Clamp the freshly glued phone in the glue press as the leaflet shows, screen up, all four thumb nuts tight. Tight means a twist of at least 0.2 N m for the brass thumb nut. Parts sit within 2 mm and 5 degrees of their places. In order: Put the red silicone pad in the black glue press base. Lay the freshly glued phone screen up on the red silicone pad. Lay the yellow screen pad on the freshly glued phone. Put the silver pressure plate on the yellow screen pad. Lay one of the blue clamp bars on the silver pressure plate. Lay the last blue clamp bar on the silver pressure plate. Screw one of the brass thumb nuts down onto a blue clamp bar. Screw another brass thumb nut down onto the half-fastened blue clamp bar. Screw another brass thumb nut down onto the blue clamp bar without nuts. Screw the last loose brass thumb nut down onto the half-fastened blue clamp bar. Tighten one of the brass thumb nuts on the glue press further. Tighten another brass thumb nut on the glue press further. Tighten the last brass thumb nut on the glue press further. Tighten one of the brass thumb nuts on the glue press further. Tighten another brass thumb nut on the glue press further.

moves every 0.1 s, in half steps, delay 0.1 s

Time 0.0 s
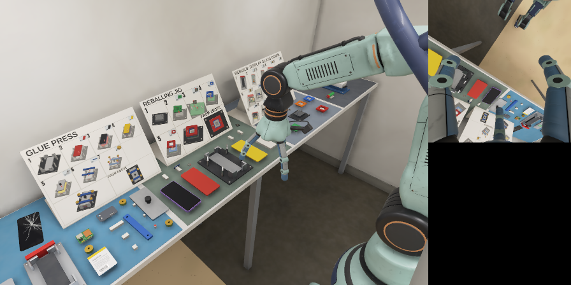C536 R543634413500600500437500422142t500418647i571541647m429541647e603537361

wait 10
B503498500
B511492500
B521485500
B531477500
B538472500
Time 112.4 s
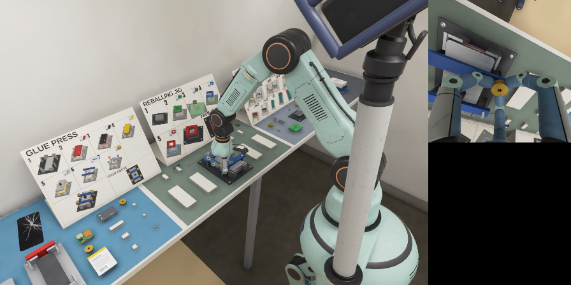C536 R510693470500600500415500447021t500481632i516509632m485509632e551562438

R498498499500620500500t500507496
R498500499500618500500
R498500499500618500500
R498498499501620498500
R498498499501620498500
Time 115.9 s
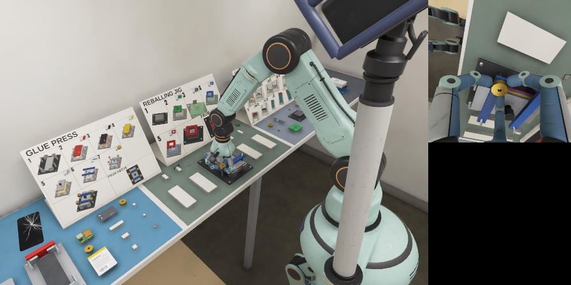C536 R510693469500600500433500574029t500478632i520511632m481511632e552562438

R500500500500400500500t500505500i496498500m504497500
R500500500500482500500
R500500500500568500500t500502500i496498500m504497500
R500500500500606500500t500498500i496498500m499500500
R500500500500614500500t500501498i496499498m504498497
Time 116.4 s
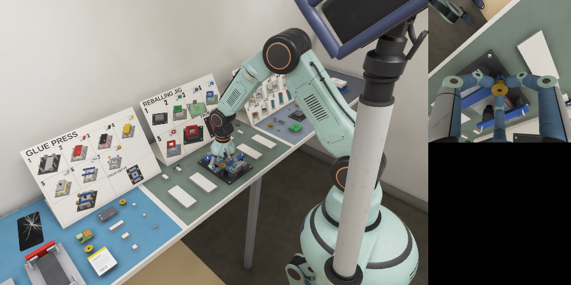C536 R510693469500600500411500545023t500481633i517509633m483510633e552562438

R500502500500614500500t500505497i493497495m508495495
R500502500500614500500t500508496i490495493m511493493
R500500500500616500500
R500500500500614500500i491496495
R500500500501614498500i491497495
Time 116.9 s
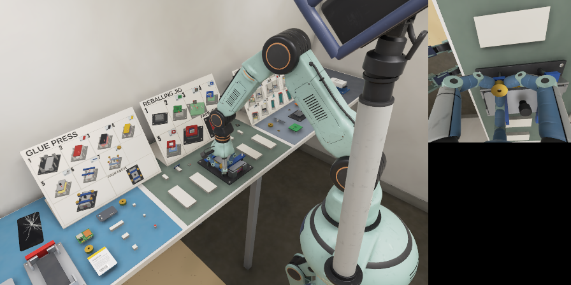C536 R510693469500600500498500600020t500482631i516507632m484510632e551562438

R501498498501614498500
R501498498502614501500
R501500498502614501500
R501500498500614500500
R501498498500614500500t500504498i492498496m507495495
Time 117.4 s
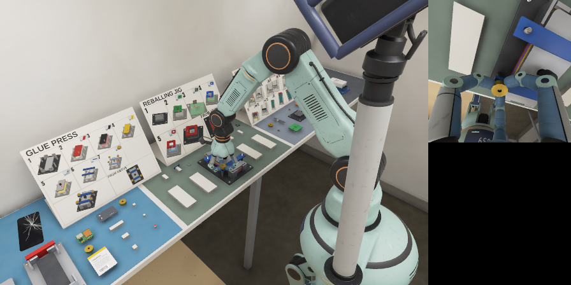C536 R510693470500600500587500549020t500482631i516508632m484510632e551562438

R501498498500616500500t500501500i497499499m502498499
R500500497501608498500t500499500i501500500m499500500
R500500497501568498500t500497500i502502500m497501500
hold
Rm498501500
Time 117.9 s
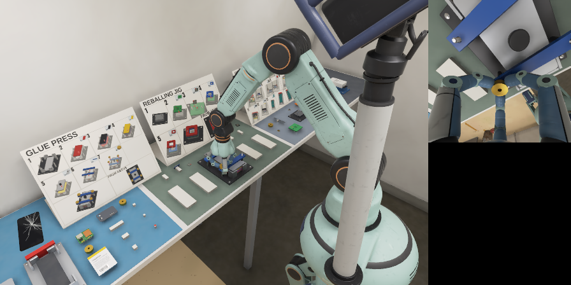C536 R510693470500600500591500459024t500481632i519508633m483511633e551562438

R500500500
R500496500i500500499
R500472500
R504450505500494500500t500495500i505503499m496503500
R525446534500466500500t500493500i507505500m494503500
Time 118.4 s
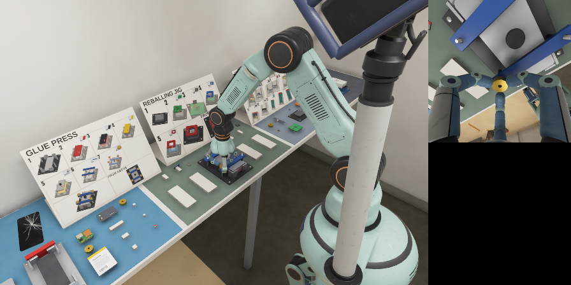C536 R510689470500600500591500459028t500479632i519510632m481512633e552561437

R548456568500434500500t500493501i505504501
R563476591499410502500
R569492600500398500500m498500500
R571500604500394500500i500501500
R573500605500394500500
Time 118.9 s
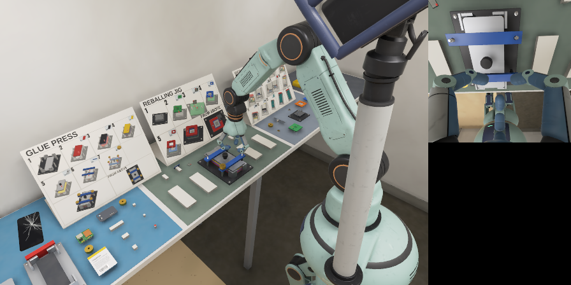C536 R524682491499600500595501530042t500471633i525514633m475515633e562558442

R576500604501392498500
R576502604501392498500
R573502602501394498500
R571500604500394500500
R573500605500394500500
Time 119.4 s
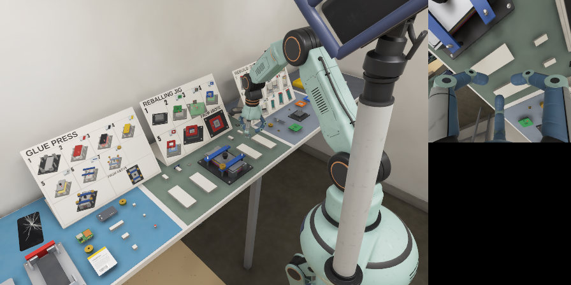C536 R544682519500600499526501597042t500471633i525515632m475514633e569564456

R573502602502394501500
R573500602502392501500
R574500603503392500500
R573502602503394500500
R569510597500398500500
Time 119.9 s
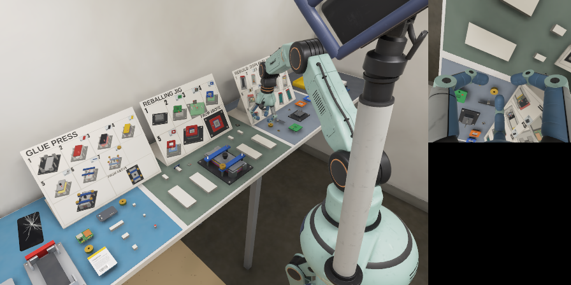C536 R564682548500600499432500574042t500471633i525515632m475514633e579578472

R557536582500414500500
R542560559503438500500
R523564533503466500500
R506552512503488500500
R499530502
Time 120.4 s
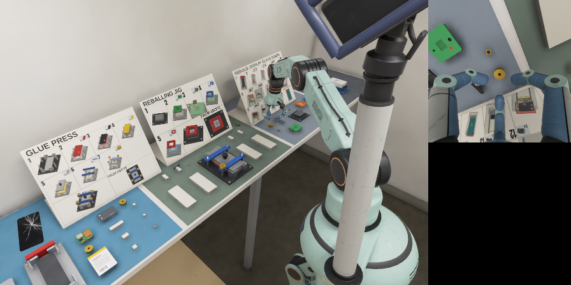C536 R575693565500600499403500524042t500471633i525515632m475514633e586599485

hold
hold
hold
hold
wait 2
R500516500
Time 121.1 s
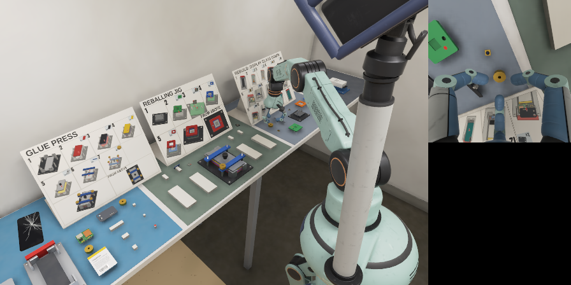C536 R575696565500600500403500523042t500471633i525515632m475514633e586601485

R499530502
R499534502
R499530502
R500528500
R500524500
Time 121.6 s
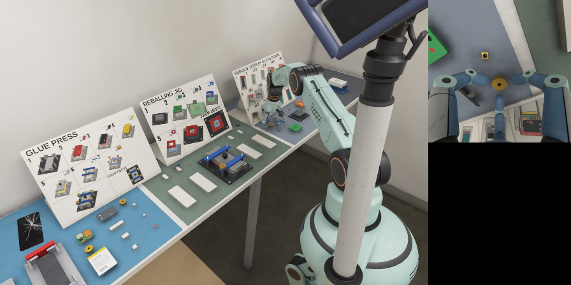C536 R575703565500600500403500523042t500471633i525515632m475514633e586605487

R500514500
hold
hold
Rt500506500i496497500m505498500
hold
Ri496498500m504497500
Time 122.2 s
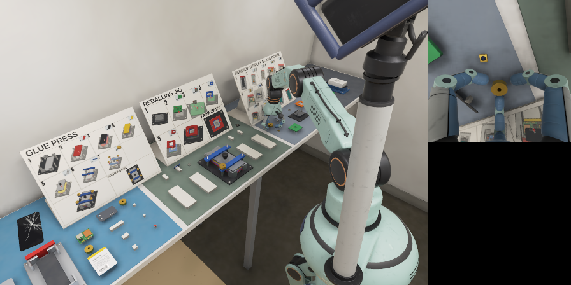C536 R575706565500600500403500523040t500472633i524514632m475514633e585607487

Rt500503500i496498500m504497500
Rt500502500i496498500m504497500
Rt500503500i496498500m505498500
Rt500503500i496498500m505498500
Rt500504500i496498500m505497500
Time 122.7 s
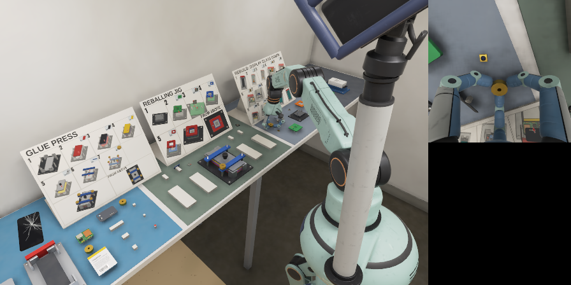C536 R575706565500600500403500523026t500478633i518511632m482510633e585607487

Rt500504500i501500500m500500499
Rt500501498i497498498m503498497
Rt500503496i493496495m507496494
Rt500505495i490494493m510494493
Rt500505497i491495495m509495495
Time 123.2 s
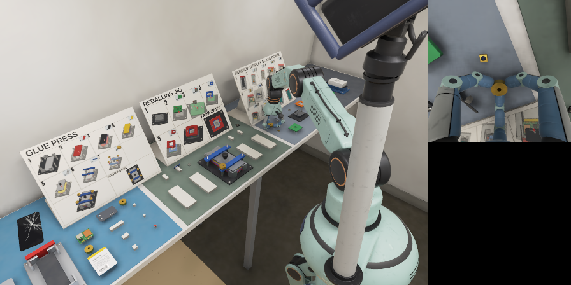C536 R575706565500600500403500523022t500480632i516509632m485509632e585607487

hold
hold
hold
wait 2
R500480500
R500454500
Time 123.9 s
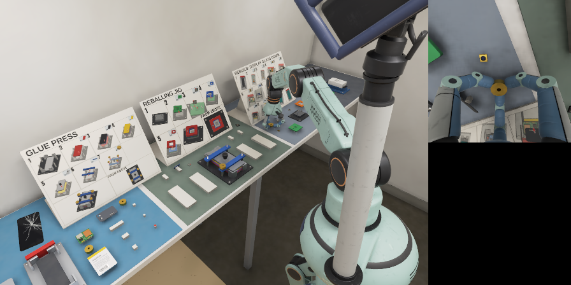C536 R575705565500600500403500523021t500481632i516509632m485509632e585607487

R500428500
R496412495500496500500
R482416470500482500500
R465428441500466500500
R450456418498454499500
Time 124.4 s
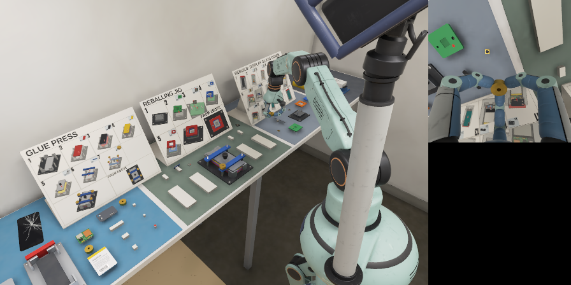C536 R572685561500600501401500514021t500481632i516509632m485509632e585593482

R442484405497446500500
R440500401497444500500m507495496
R441500400498442499500
R439498399498442499500
R438498400497442500500
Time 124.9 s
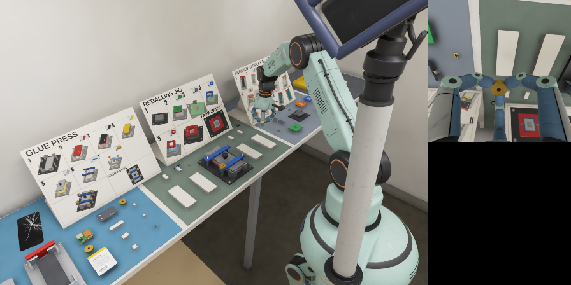C536 R557682535500600501407501464021t500481632i516509632m485509632e577572467

R441500400497442500500
R442500401500444500500
R441500400500442500500
R441500403497444500500
R444502409497448500500
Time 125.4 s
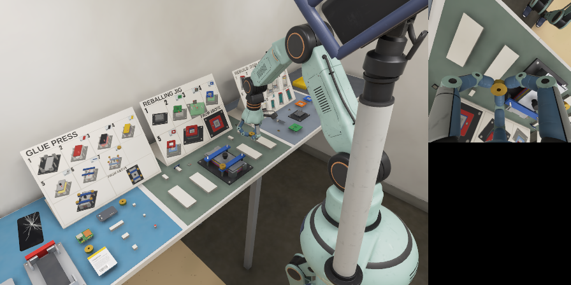C536 R541682507500600501440501420021t500480632i515509632m485509632e570561452

R450504418497454500500
R465510441499466502500
R479516463499478502500
R490512486
hold
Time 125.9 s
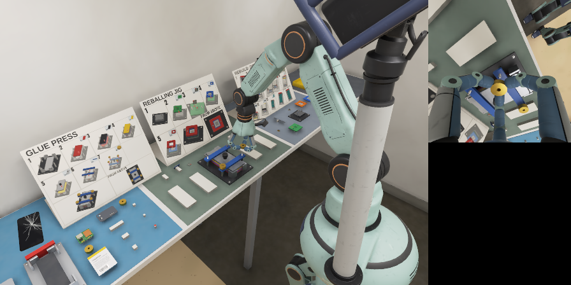C536 R532685490500600500469500405021t500480632i515509632m485509632e565557444

hold
R500500500
hold
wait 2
R500508500
R501516498
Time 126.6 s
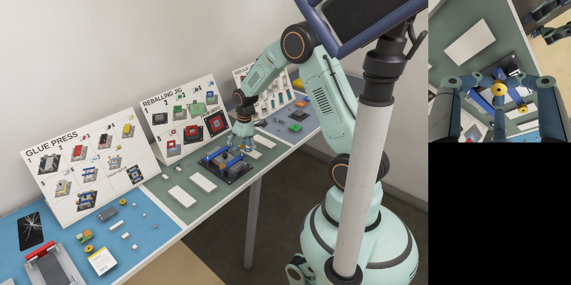C536 R531685490500600500468500405021t500480632i515509632m485509632e565557444

R500522497
R498522499501498498500
R500518500501492498500
R502512501500484500500
R500506503500472500500i493495495m507494495
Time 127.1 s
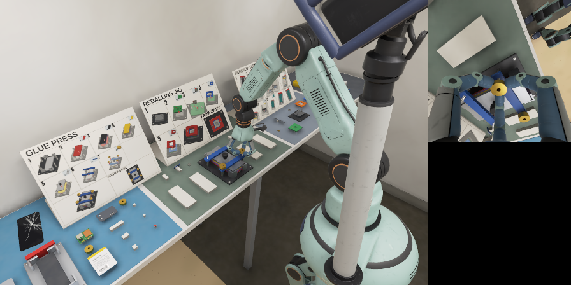C536 R531690490500600500473500404021t500480632i515509632m485509632e563560446

R499502502500462500500
R500502497500458500500
R502500497500460500500
R503500500500460500500
R503500502500460500500
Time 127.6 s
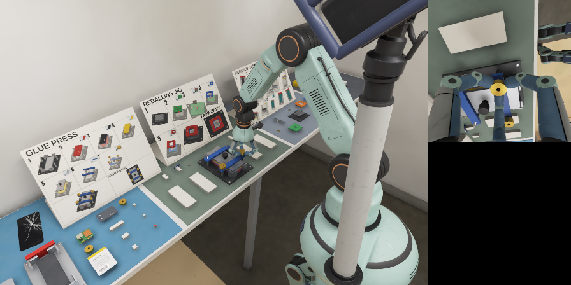C536 R532691490500600500508500400021t500480632i516508631m484508632e562560446

R500502503500464500500
R499502502500468500500
R500506500500476500500
R500510500500488500500
R500508500500496500500
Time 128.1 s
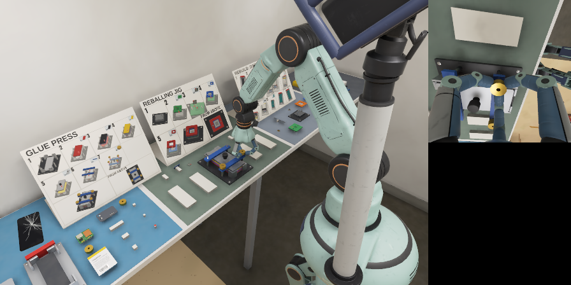C536 R532692490500600500536500407021t500480632i515508631m484508632e562561447

R500502500500498500500
hold
hold
R500502500500550500500t500506497i493494495m509496495
R499502502500600500500
